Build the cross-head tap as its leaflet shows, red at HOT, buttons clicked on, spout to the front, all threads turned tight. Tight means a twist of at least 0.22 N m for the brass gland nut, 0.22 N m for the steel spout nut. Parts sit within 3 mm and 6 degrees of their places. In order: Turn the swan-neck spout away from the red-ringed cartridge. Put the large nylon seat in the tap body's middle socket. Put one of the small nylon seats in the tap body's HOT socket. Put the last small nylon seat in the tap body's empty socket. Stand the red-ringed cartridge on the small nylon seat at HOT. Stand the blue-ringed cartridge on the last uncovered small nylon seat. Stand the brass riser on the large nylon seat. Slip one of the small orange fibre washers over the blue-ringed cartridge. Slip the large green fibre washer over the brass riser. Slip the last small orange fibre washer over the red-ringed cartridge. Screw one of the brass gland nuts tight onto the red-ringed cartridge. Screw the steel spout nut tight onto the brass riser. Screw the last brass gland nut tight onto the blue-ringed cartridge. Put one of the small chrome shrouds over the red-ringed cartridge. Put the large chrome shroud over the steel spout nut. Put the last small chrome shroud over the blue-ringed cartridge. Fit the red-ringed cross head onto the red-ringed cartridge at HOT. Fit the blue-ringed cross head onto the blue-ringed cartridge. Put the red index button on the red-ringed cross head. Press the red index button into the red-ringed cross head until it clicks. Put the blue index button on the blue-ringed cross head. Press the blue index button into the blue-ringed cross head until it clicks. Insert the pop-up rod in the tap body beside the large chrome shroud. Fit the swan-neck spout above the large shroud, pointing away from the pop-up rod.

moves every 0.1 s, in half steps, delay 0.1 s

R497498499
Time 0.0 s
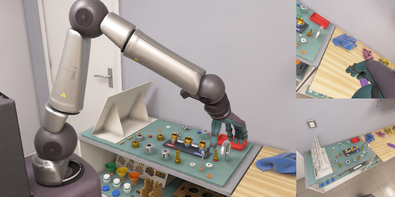C519 R557603440500600500573500569096t515488623i521606624m504606625r487607622l472604602e463507427

B504500502
B513500506
B527501512
B540501518
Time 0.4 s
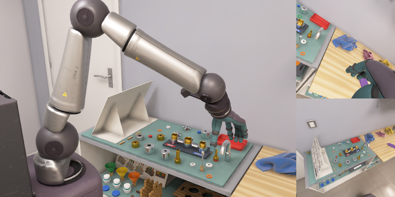C519 R558602443500600500572500569096t515488623i521606624m504606625r487607622l472604602e465507428

B551501523
B559502526
B564503528
B566503530
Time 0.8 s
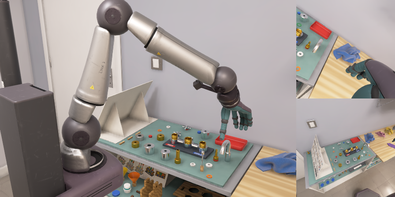C519 R571603468500600500567500574096t515488623i521606624m504606625r487607622l472604602e477507445

R498500501 B565502530
B561502527
B554502524
B544501520
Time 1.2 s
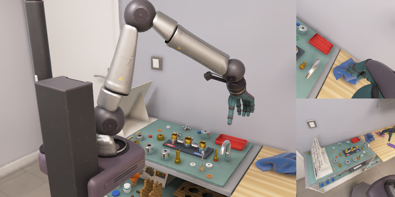C519 R585603500500600500561500579096t515488623i521606624m504606625r487607622l472604602e493507469

B533501515
B519500509
hold
hold
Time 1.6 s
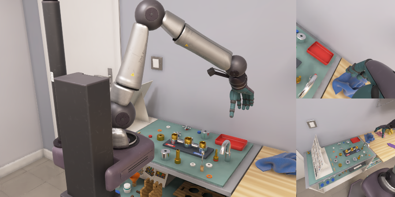C519 R590603514500600500558500582096t515488623i521606624m504606625r487607622l472604602e500507482

hold
R501500502
hold
hold
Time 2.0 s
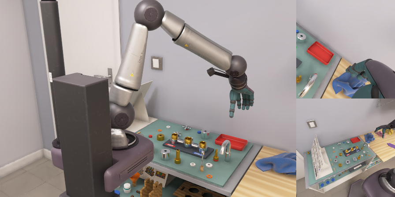C519 R590603513500600500558500582096t515488623i521606624m504606625r487607622l472604602e501507482

hold
hold
hold
Ri501500500r500495501
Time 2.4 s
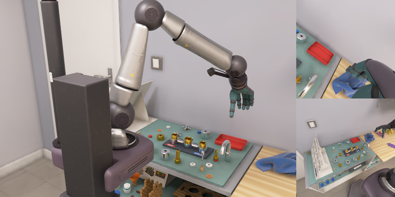C519 R590603514500600500558500582096t515488623i521606624m504606625r487607622l472604602e501507482

Rm501500500r500472499l501485506
Ri502500500m502500500r501441477l505454502
Rr502443452l507438477
Rr504470449l505456453
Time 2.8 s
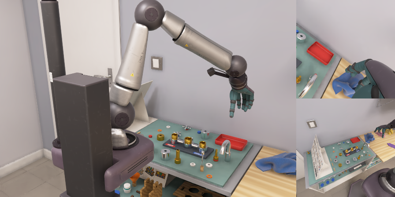C519 R590603514500600500558500582096t515488623i523605624m505606625r487556609l474568608e501507482

Rl502485461
Rl501500480
Rl501500495
R498498501500504500500t500509501i500488501m500491500r500500499l501500497
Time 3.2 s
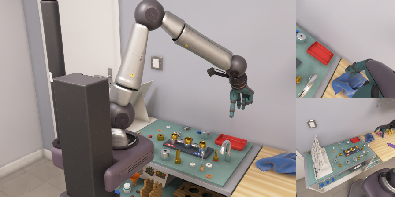C519 R590603514500600500558500582096t515488623i523606624m506606625r490540567l478539561e501507482

R498492505500514500500t500512501i500485501m500488500
R497496512500530500500t500514501i500487500m500488500
R497514521500550500500t500512500i501489500m500488500
R496538529500568500500t500512500i501488500m500488500
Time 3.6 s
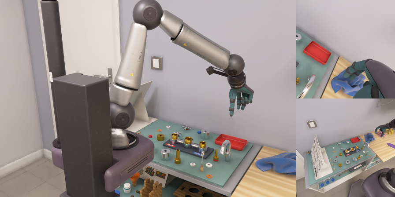C519 R590602515500600500566500575074t515502624i523589625m506593625r490540566l479539560e499507483

R496554533500578500500t500512500i500488500m500488500
R495558536499580498500t500511500i500489500m500488500
R497558535499580498500t500510500i500495500m500489500
R498558537499580498500t500502500i500497500m500495500e474536637
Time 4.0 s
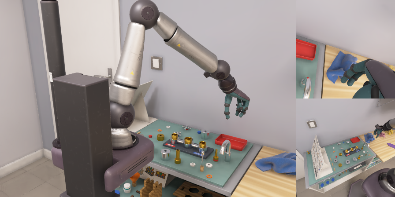C519 R589611520499600500591501541044t515516624i524574625m506577625r490540566l479539560e496507490

R498558537499580498500t500503500m501497500
R498556537498582496500t500502499i500497499m500498499
R498556537498584496500t500503500i500499500m500499500
R498556537498584496500t500507499i499496500m500496499r500500499l500500499
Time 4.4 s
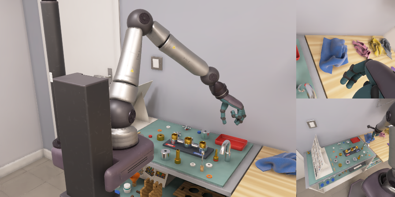C519 R589621526498600500600502497036t515521624i524572625m506572625r490540566l479539560e492515514

R498556537498584496500t500501500i500501500m500500501r500500501l500501500
R497558535499580498500t500499500m500501500r500500501l500500501
R498558528499562498500l500500501
R499556516500540500500m500501500
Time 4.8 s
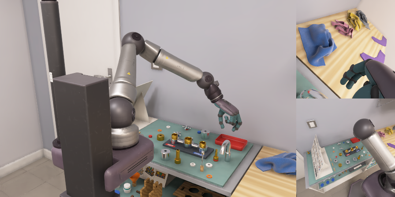C519 R588630533500600500588500452034t515523624i524572625m506572625r490540567l479539560e483537542

R500540504500520500500
hold
hold
hold
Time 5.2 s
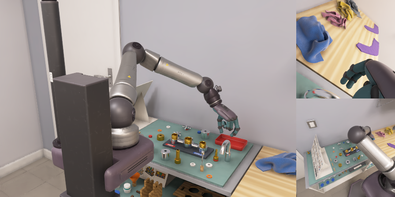C519 R588637534500600500581500442035t515522624i524572625m506572625r490540567l479539560e483549550

hold
R501500497
hold
R500500496
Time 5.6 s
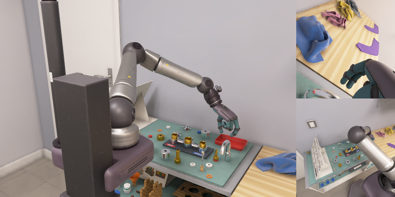C519 R588637534500600500581500442035t515522624i524572625m506572625r490540567l479539560e483549550

hold
hold
hold
R502522499
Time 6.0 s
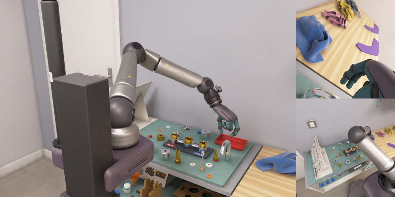C519 R588637534500600500581500442035t515522624i524572625m506572625r490540567l479539560e483549550

R504546503t500504500i500496500m500495500
R504564503
R503562501t500504500i500496500m500495500
R501546497t500503500i500496500m500495500
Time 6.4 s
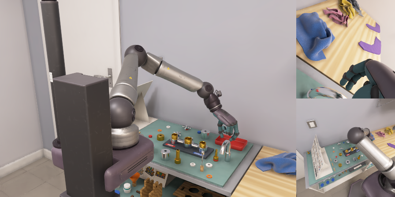C519 R589644535500600500581500442028t515525624i524569625m506568625r490540567l479539560e485552551

R500526496t500503500i500496500m500495500
Rt500503500i500496500m500495500
Rt500503500i500496500m500495500
Rt500504500i500496500m500495500
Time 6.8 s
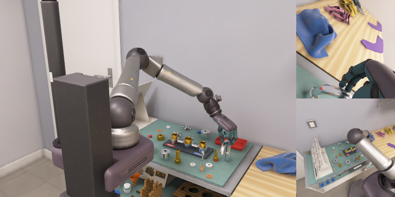C519 R589649534500600500581500442020t515528624i524564625m506562626r490540567l479539560e487555552

Rt500499500i500496500m500500499
Ri500496500
Rt500505499i500499500m500496499r500500499l500500499
Rt501514497i499497499m500492498r500500497l500500498
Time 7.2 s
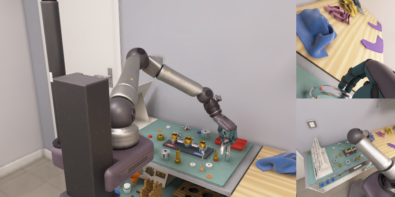C519 R589649534500600500581500442018t515527624i524560625m506561625r490540567l479539560e487555552

Rt502521493i498493497m500490496l501500497
Rt502522493i498491497m499489495r500500497
Ri499490497m499488495r500500497l501501497
R503498496500492500500r500500497
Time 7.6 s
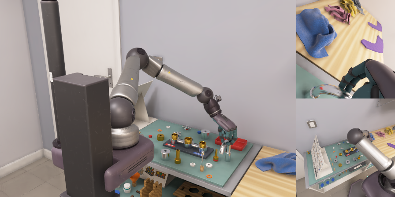C519 R589649534500600500581500442015t515530624i523561625m506560625r490540563l479539557e487555552

R505496496500482500500r500500497l500500498
R507496492500470500500i498491497r500500497l500500498
R511496490500464500500
R513496489500458500500r500501497l500501498
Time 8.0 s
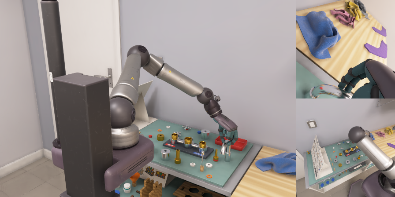C519 R590649534500600500587500451015t516530624i524560625m507559625r490540559l479540554e488552551

R515496490500456500500
R514498493500454500500
R514498493500452500500r499501499l500501499
R515498495502452499500
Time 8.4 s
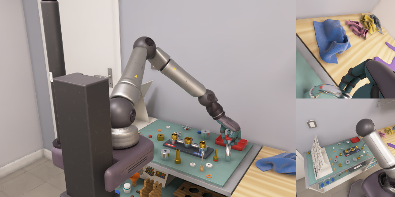C519 R592649533500600499596500474015t516530624i524560625m507559626r490541557l478541552e495542543

R515496495502454499500
R514496497502456499500r500502499l500500499
R514498497500458500500
R513500498500464500500
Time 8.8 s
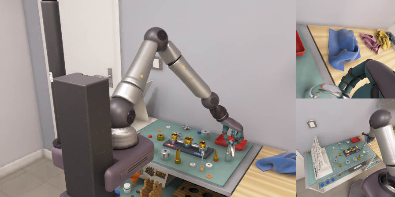C519 R595649533500600499600500500014t516530624i524560625m507559625r490543556l478542551e507532529

R511500499502472499500t500516495i499493497m499492496
R506500499503482501500t500506499i500498499m500497499
Rt500499500i500501500m500501500r500499500
Rt500497500i500503500m500503500
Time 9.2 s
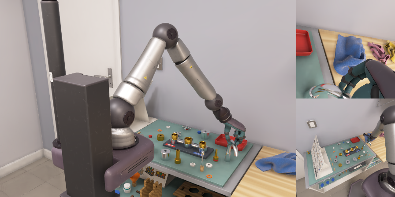C519 R596649533500600500599500515016t517529625i524561625m507559626r490543556l478542551e516527517

Rt499495500i500505500m500505500
Rt499492500i500509500m500511500r500500503l501498502
Rt498493499r500499503l501498505
R497498499t499498500i500504500r500498507l500499504
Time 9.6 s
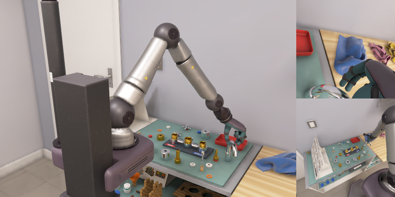C519 R596649533500600500599500516031t516522625i524569625m507568626r490542558l478540552e517527516

Rt499502500m500501500r500500504l500499506
Rr500500504
Rr500500502
Rr500500502
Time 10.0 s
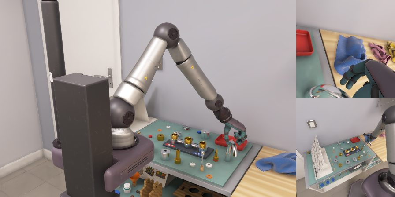C519 R596649533500600500599500516033t515523624i524571625m507571626r490541563l478539559e517527516

Rr500500502l501500501
hold
Rr500499501
hold
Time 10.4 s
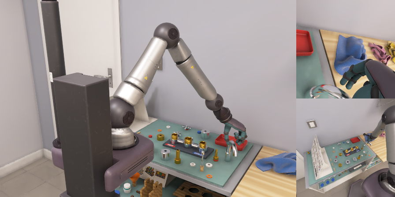C519 R596649533500600500599500516033t515523624i524571625m507571626r490541566l479539560e517527516

hold
hold
hold
R497498499
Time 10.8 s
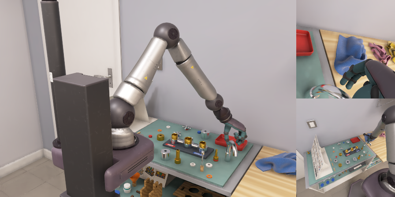C519 R596649533500600500599500516033t515523624i524571625m507571626r490540566l479539560e517527516

hold
hold
hold
R499482498
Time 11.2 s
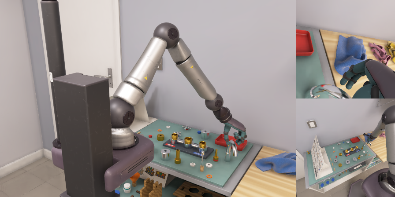C519 R596649533500600500599500516033t515523624i524571625m507571626r490540566l479539560e516527516

R499466498
R499454498
R499456498
R499468498
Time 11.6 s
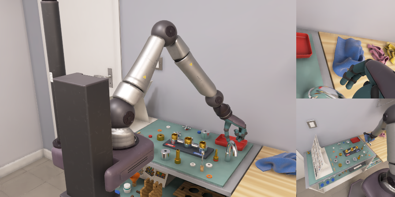C519 R596644533500600500599500516033t515523624i524571625m507571626r490540566l479539560e514525515

hold
hold
hold
hold
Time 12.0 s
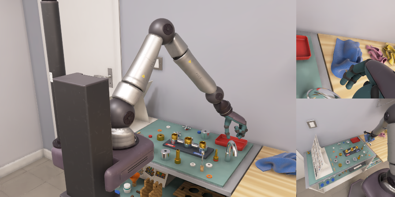C519 R596641533499600500599501516033t515523624i524571625m507571626r490540566l479539560e512523514

Rt500499500i500502500m500499499
Rt500492501i499510502m499491494
Rt500480502i496520502m498478478
Rt500472500i493527499m499475460
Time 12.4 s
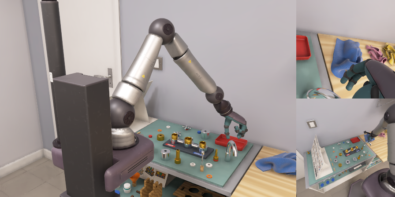C519 R596641533500600500599500516038t515518625i523578627m505564621r490540566l479539560e512523514

Rt500474497i493523496m502484462
Rm501495478
Rm500499492
Rm500501495
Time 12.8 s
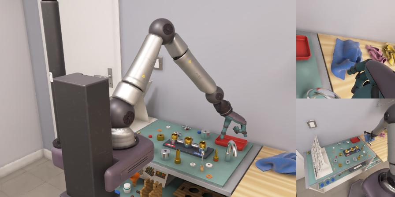C519 R596641533500600500599500516070t515489623i516605624m506542579r490540566l479539560e512523514

hold
hold
hold
hold
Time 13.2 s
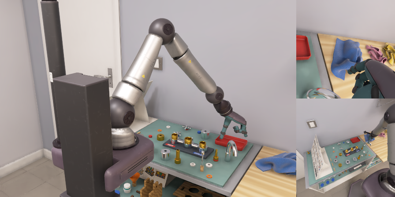C519 R596641533500600500599500516072t515488623i515605623m506543575r490540566l479539560e512523514

hold
hold
hold
hold
